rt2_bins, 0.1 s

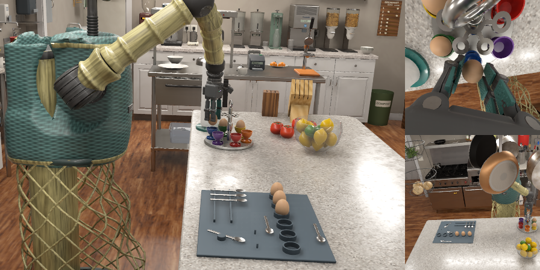R 498 279 122, 0 0 -100, -32 -95 0, 40. Base. Camera 750 -1898 665, -13 95 -28, 99 15 4

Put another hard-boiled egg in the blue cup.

0 128 128 121 128 128 128 171 128 128 128
